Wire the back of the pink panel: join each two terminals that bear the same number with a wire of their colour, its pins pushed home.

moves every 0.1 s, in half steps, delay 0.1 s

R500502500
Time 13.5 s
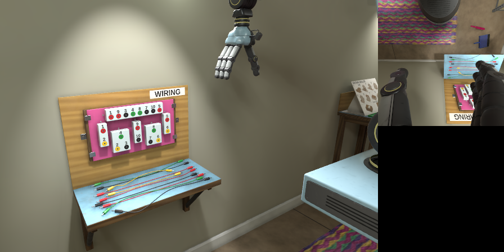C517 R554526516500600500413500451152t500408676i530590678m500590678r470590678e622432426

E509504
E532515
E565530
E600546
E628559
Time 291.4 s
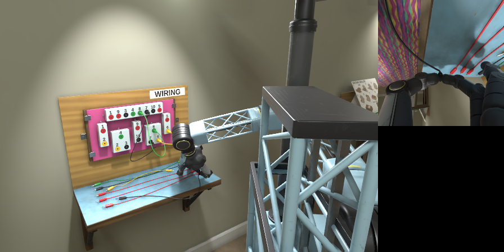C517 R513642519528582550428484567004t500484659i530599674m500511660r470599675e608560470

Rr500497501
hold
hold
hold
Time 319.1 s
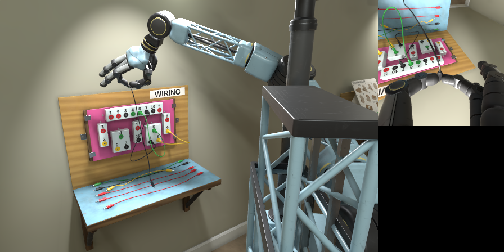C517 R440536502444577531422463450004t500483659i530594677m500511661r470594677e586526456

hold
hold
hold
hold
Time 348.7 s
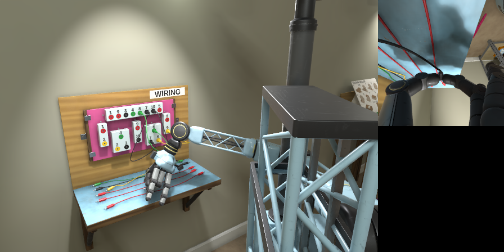C517 R456643489448582474540497409005t500485657i530607670m500513661r470603673e603608474

Ri500492504
Ri500496502m500488493r500504497
Ri500497501
R503500500i500497501
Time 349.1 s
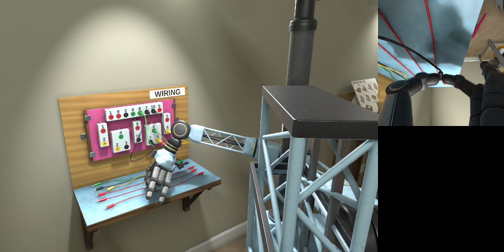C517 R456642490448582474540497409004t500484658i530598675m500512661r470603673e603607474

R504500501 B500500502
R506500502 B500500504
R508502503 B500500507
R508502506500502500500 B500500509
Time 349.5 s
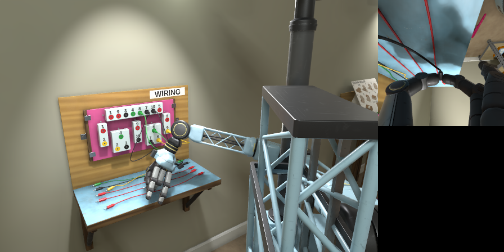C517 R456642489448582474541497409004t500484658i530595676m500512661r470602674e603607474

R511500509 B500500511
R514500511500504500500 B500500512
R520500513 B500500514
R525502517500504500500e503504500 B500500516
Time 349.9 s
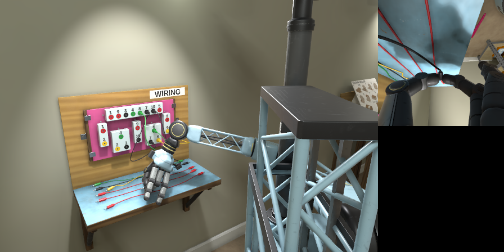C517 R454642488449582473542497409004t500484658i530595676m500512661r470602674e601607475

R526500522500504500500e507508498 B500500517
R529500525500506500500 B500500519
R533500526500506500500 B500500520
R534502528500508500500 B500500522
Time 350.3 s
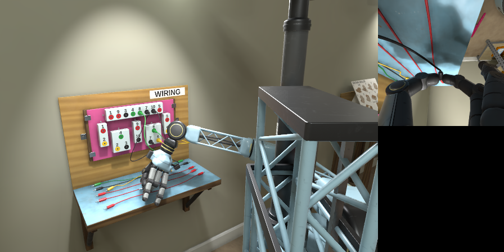C517 R453642486449582473543497410004t500484658i530595676m500512661r470602674e600608476

R538502532500508500500 B500500523
R539502532500508500500e518506498 B500500524
R543500536500508500500 B500500524
R543500539500508500500 B500500525
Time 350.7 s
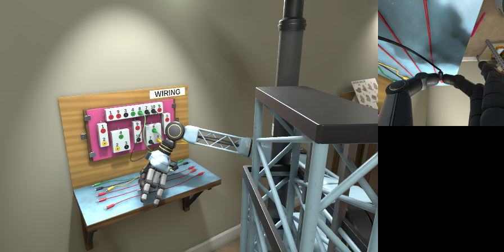C517 R451642485449582472544497410004t500484658i530595676m500512661r470602674e599608477

R546500539501510499500 B500500526
R546502539501510499500e526502498 B500500526
R547502541500510500500 B500500526
R547502544500510500500 B500500525
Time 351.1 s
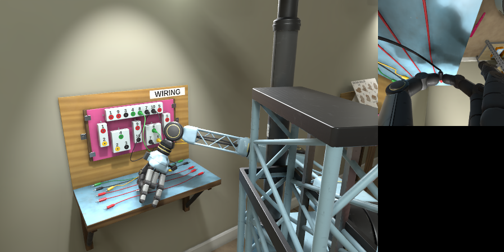C517 R450642484450582472545497411004t500484658i530595676m500512661r470602674e598608478

R548500543500510500500 B500500525
R548500541500510500500e527498499 B500500525
R549502541500510500500e530508497 B500500525
R547502540500508500500 B500500524
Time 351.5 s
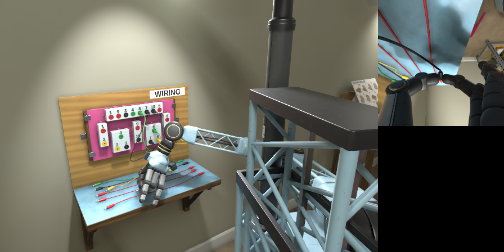C517 R450642484450582472545497411004t500484658i530595676m500512661r470602674e598608479

R546500541500508500500 B500500523
R544500540500510500500 B500500522
R543500536500510500500e523500499 B500500521
R542500537500508500500e525500498 B500500519
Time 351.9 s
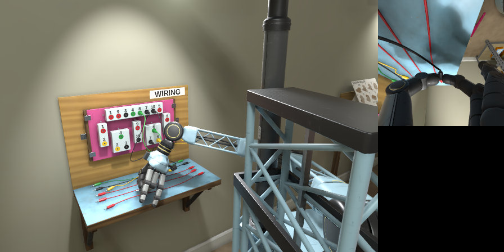C517 R450642484450582472545497411004t500484658i530595676m500512661r470602674e598609480

R540502534500508500500e522504498 B500500518
R538500533500508500500 B500500516
R535502528500506500500 B500500514
R533500530500506500500 B500500512
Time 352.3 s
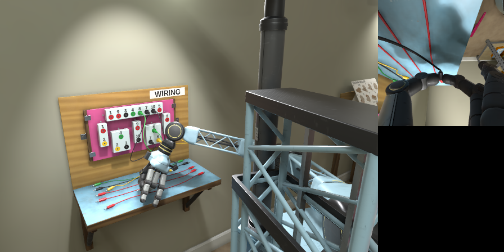C517 R451642484449582472544497410004t500484658i530595676m500512661r470602674e599610480

R528502526500506500500 B500500511
R525502521e504500500 B500500509
R521502518500504500500e500502500 B500500507
R519500515500504500500 B500500504
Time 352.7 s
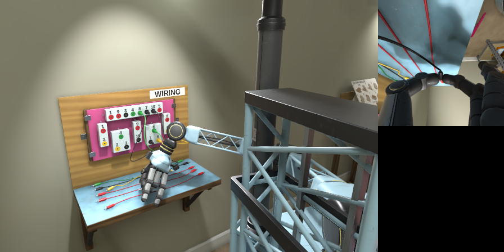C517 R452642486449582473544497410004t500484658i530595676m500512661r470602674e600610481

R515500512500504500500
R514500511
R511500508500502500500
R507500505
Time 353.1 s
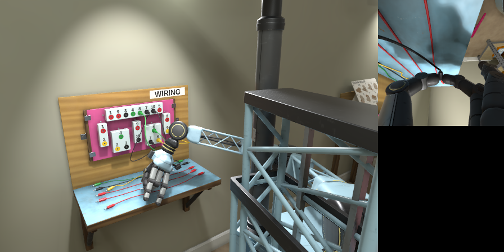C517 R454642488449582473542497409004t500484658i530595676m500512661r470602674e602610481

R504502503
hold
hold
hold
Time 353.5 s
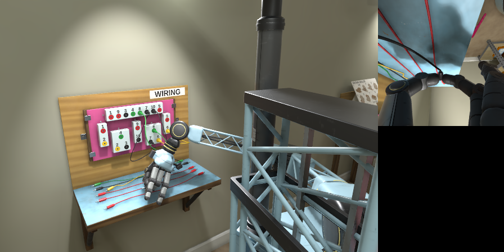C517 R455642489449582474542497409004t500484658i530595676m500512661r470602674e603610481

R503498501502502499500
R504494500504506498500
R506486499508512498500
R507480501513516495500e502464504
R509472500518520495500e497466504
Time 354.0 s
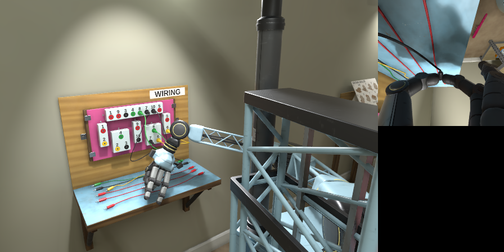C517 R456641489448583478538499407004t500484658i530595676m500512661r470602674e604607481

R510468502521526494500t500508495i500499500m500487493e490476503
R513464503522530491500t500507496m500488494e484470504
R511462503522530491500t500508495m500486492e478456505
R510460502523530493500t500510494m500484490e479438506
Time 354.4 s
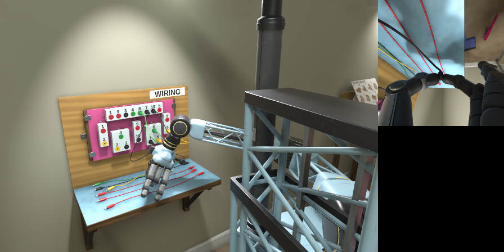C517 R457635490451587499522511403004t500484658i530594676m500512661r470602674e606602481

R512460501525530492500t500512492m500481488e475430504
R513460503524530490500t500513492m500479487
R511460503524530490500t500514491m500477485
R511464503525530492500t500516491m500474482e449424497
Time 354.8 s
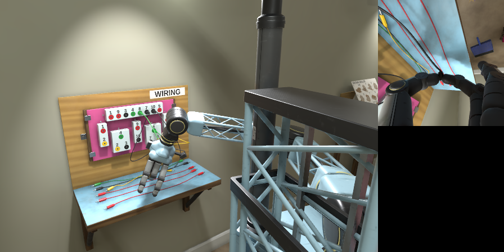C517 R460626491458588523502526404004t500484658i530594676m500512661r470602674e604589482

R509462504525530492500e448428495
R510462506522532491500e440428493
R508460507522532491500e435428491
R507466510524532490500e429436489
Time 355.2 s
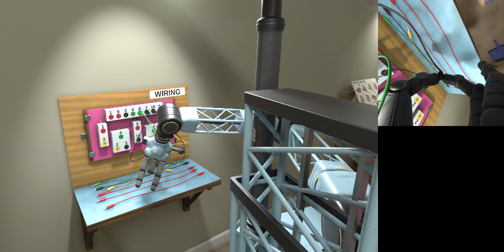C517 R462618492471584545484542411004t500485658i530594676m500512661r470602674e597575481

R506468512524530490500e423438486
R501472520524530490500e420446485
R496478522525530492500e414448481
R488486529524532490500e404430471
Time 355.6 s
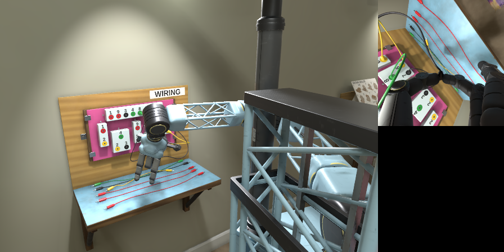C517 R463611496487576563469558424004t500485658i530594676m500512661r470602674e587563478

R483486533524532490500e397408456
R477488539524532490500e389406447
R475490544523530493500e385420442
R471492549520528492500e384438440
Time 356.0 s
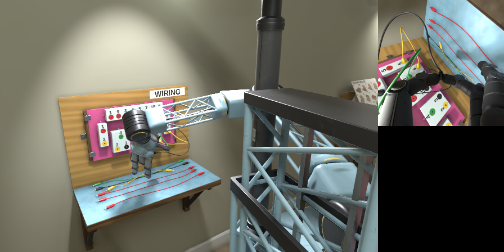C517 R460608503508564576459571444004t500485658i530594676m500512661r470602674e570547471

R469492550519524493500e388458443
R467494550515520494500e402488458
R469498550512514496500e420516476
R475502547505508497500e440528488
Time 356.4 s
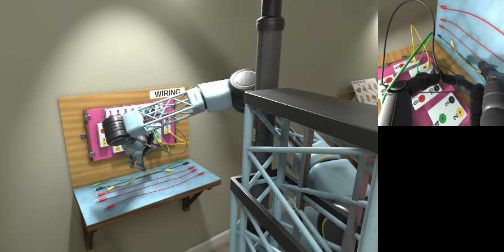C517 R454605513525553581454580462004t500485658i530594676m500512661r470602674e551537461

R479504538e456526493
R486502525e469520496
R492502515
Rt500513492i500499501m500477485r500505497
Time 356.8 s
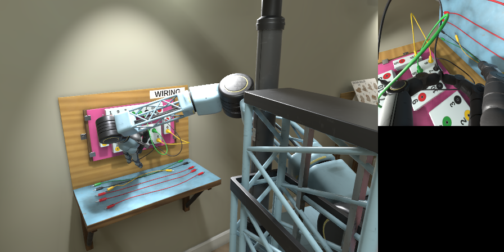C517 R449605521529550581453582466004t500485658i530594676m500512661r470602674e544541460

R501502502t500510494i500496502m500482489r500504498
Rt500508496i500497501m500486492r500504497
Ri500499500r500503498
R501502502i500502499
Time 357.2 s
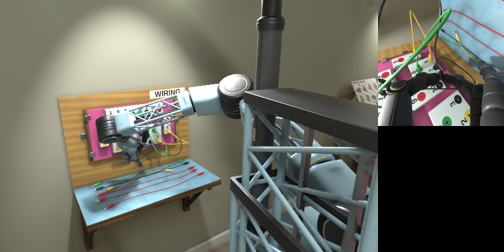C517 R449605522528550582454582466004t500485658i530592677m500512661r470604673e543541460

R494498510497500499500r500498501
R487494518495498496500t500508495r500498501
R482492523493498495500
R483494524493498495500i500501500r500498501
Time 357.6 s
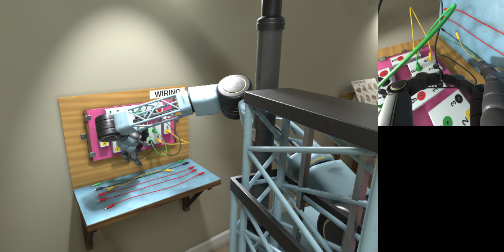C517 R447605523529551581455582464004t500485658i530593677m500512661r470604673e542542459

R489498522
R494502514
hold
Rr500498501
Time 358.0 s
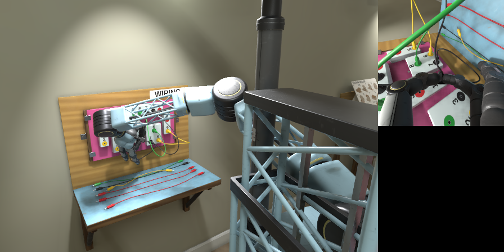C517 R444604528530553579457582461004t500485658i530594677m500512661r470602673e538544458

R503500501
hold
hold
R501500502
R500500504r500498501
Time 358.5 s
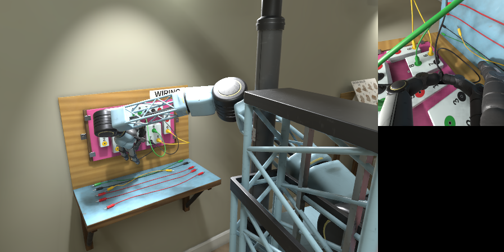C517 R444604528529553580457582461004t500485658i530594677m500512661r470601674e539544458

R499502507
R500504509e483516497
R502504508e484518499
R501502506
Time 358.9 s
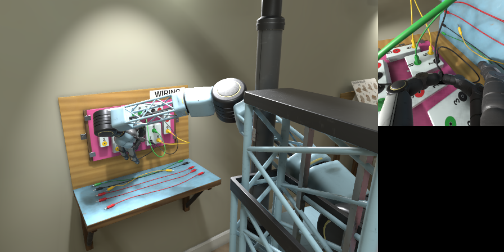C517 R443604529529553580457582461004t500485658i530594677m500512661r470599675e538544459

R502502504
hold
R503502501
hold
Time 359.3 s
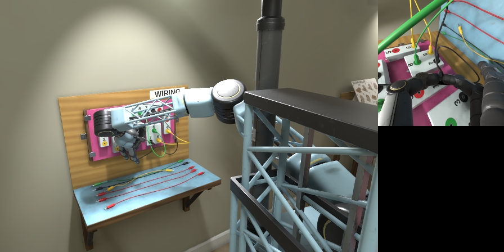C517 R443604530529553580457582461004t500485658i530594677m500512661r470599675e538545459

hold
hold
R501502502
R499502503
hold
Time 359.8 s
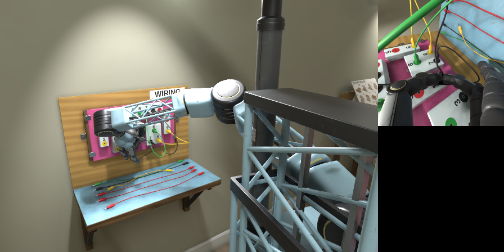C517 R443605530529553580457582461004t500485658i530594677m500512661r470599675e538546459

R499500503
R500500504
R500500504t500509495m500484491r500499500
R500500504t500510494m500482489
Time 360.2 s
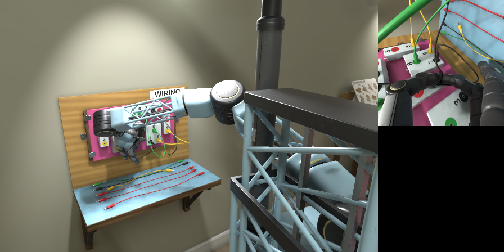C517 R443605531529553579457582461004t500485658i530594677m500512661r470599675e537546459

R500500504t500512493m500479487r500499500
R498500505t500513492m500477485r500497501
Rt500515490m500475483
Rt500516489m500473481
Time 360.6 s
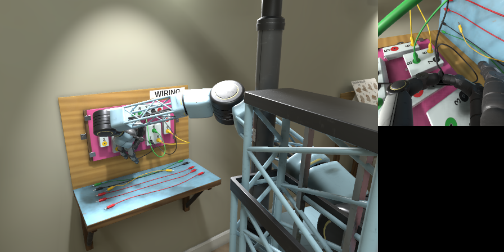C517 R442605531529553579457582461004t500485658i530594677m500512661r470596676e537546459

hold
Rr500499500
Ri500501500m500473482
Rt500511493i500508496m500480487r500507496
Rt500502497i500519490m500494494r500517491
Rt500495499i500528482m500504498r500523486
Rt500494500i500521485m500506499r500518488
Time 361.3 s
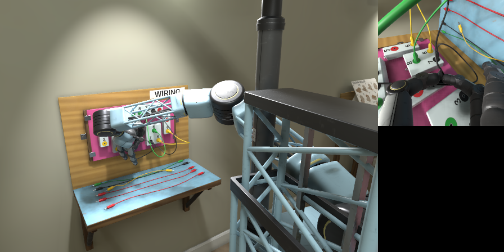C517 R442605531529553580457582461004t500485658i530608670m500513660r470606670e537546459

Ri500512490m500507500r500513490
Ri500505496m500504500r500508494
Rt500499500i500505496m500501500r500505496
Ri500503497r500503498
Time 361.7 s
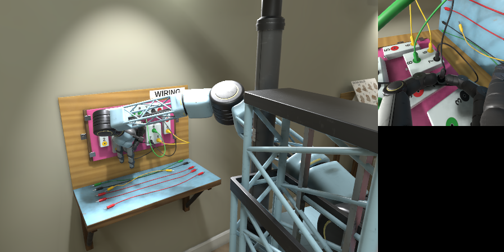C517 R442604532529553580457582461016t500480658i530623659m500519660r470623658e536546459

R505502497i500501499
R511504495i500501499
R513506491i500503497
R517508489i500503497
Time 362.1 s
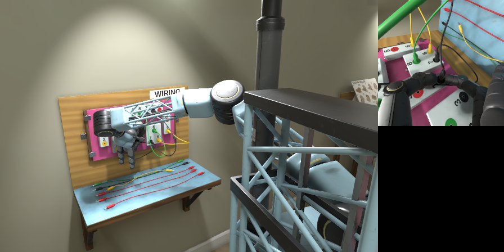C517 R443605531529553580457582461016t500479658i530623659m500519660r470625657e537546459

R516508487
R517508489
R512506489
R510504493
